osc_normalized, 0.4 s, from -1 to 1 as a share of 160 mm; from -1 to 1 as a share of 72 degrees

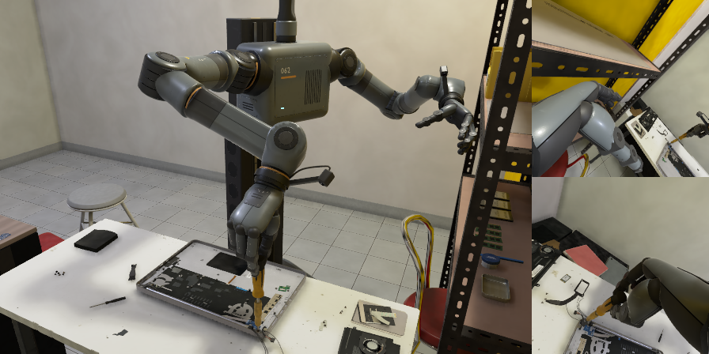R 582 -509 168, 2 -7 -100, 31 -95 8, 7, tips 16 29 123, 25 60 125, 6 45 63, -14 43 56. L 546 105 295, -5 -92 -38, -99 1 12, 96, tips 17 13 122, 29 -106 124, 6 -107 125, -18 -107 121. Camera 1070 -866 582, -73 57 -38, 61 79 1

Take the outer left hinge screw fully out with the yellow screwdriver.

[0.013, -0.021, 0.000, 0.004, 0.002, 0.347, 1.00, 0.000, 0.000, 0.000, 0.000, 0.000, 0.000, 0.000, 0.000, 0.000, 0.000, 0.000, 0.000, 0.000, -0.001, 0.000, 0.000, 0.000, 0.000, -1.00, 0.000, 0.000, 0.000, 0.000, 0.000, 0.000, 0.000, 0.000, 0.000, 0.000, 0.000, 0.000]
